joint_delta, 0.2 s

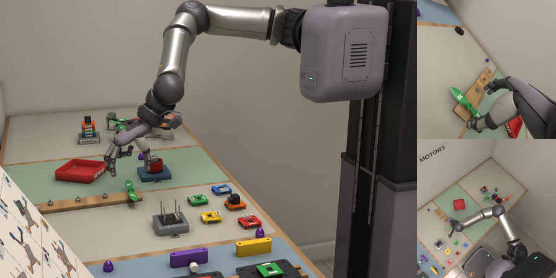R joints 99 26 59 98 -127 -57 93, 551 -18 73, 0 0 -100, 100 -3 0, 64, tips 12 1 104, 20 78 105, 5 78 105, -8 34 55. Torso joints 800. Base. Camera 725 1150 523, -28 -91 -31, -96 30 -1

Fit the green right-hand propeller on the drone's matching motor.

R488494494492485507511499t500500500i500500500m500500500r500500499 B500500500
